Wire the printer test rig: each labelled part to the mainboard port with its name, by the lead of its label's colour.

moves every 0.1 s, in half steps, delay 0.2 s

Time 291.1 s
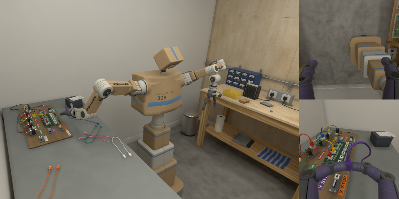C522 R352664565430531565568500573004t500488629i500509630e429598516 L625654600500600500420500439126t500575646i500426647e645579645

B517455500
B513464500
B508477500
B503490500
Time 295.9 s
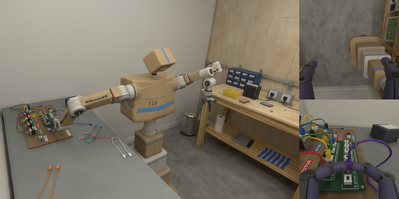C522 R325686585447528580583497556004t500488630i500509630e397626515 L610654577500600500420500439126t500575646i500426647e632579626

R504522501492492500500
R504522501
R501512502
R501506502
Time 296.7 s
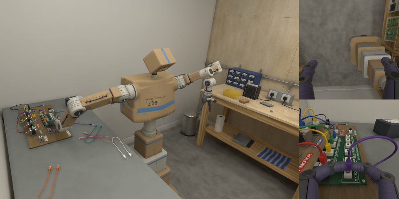C522 R326691585445531577581499558004t500488630i500509630e397627515 L610654577500600500420500439126t500575646i500426647e632579626

R500506502
R499506504496500499500
R499508504
R500510502495500497500
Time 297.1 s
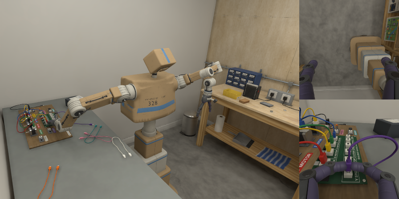C522 R326692585445531577581499558004t500488630i500509630e396628516 L610654577500600500420500439126t500575646i500426647e632579626

R500510502
R500510502497500497500
hold
hold
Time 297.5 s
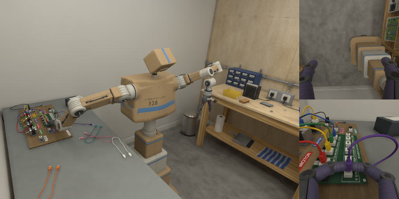C522 R326692585445533577581500558004t500488630i500509630e396627516 L610654577500600500420500439126t500575646i500426647e632579626

R501510502497500497500
R500512502495500497500
R500514502495500497500
R500516502495500495500
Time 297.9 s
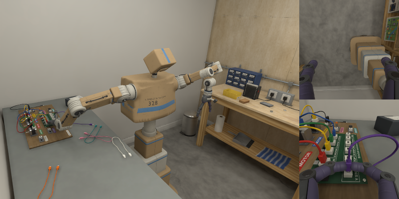C522 R325693585445535576581500559004t500488630i500509630e396627515 L610654577500600500420500439126t500575646i500426647e632579626

R500516502495500495500
R500514502
R500516502497500497500
hold
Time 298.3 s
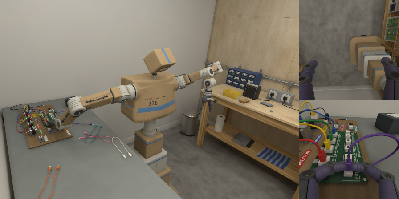C522 R325693585446537575581499559004t500488629i500509630e396626515 L611654577500600500420500439126t500575646i500426647e632579626

hold
R500508502t500511494i500480486
R500502502t500504498i500492496
R500500502t500499500i500501500
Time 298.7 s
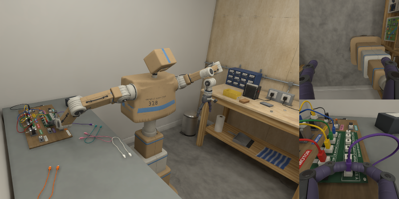C522 R325693585446538575581499559004t500488630i500509630e396626515 L611654577500600500420500439126t500575646i500426647e632579626

Rt500497500i500503500
R503498497t500495500i500505500
R508492492t500489501i500511500
R514482485t500493500
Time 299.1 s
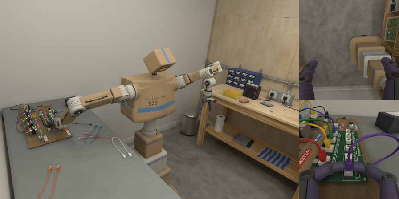C522 R325694585446539575581499559011t500485630i500512630e397625515 L610654577500600500420500439126t500575646i500426647e632579626

R517476482t500497500i500506500
R511482488
R505492497
hold
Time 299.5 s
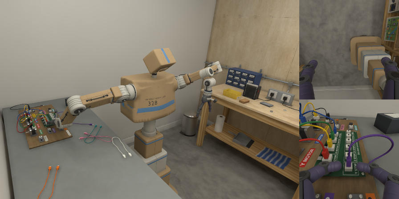C522 R328690581446539575581499559025t500479630i500521630e398621511 L610654577500600500420500439126t500575646i500426647e632579626

hold
R502488500
R503474497498500500500
R503450495
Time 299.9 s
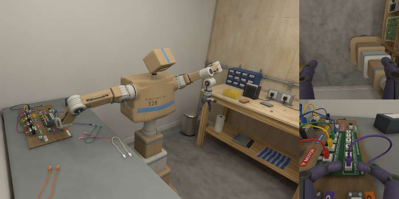C522 R328690581446539575581499559025t500479630i500521630e398620511 L610654577500600500420500439126t500575646i500426647e632579626

R503430495498500500500
R503416495
R502418499
R502432500
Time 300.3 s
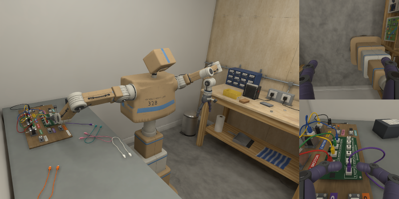C522 R329677579446540574581500559025t500479630i500521630e403612506 L610654577500600500420500439126t500575646i500426647e632579626

R501454502
R500478502
R500492502
hold
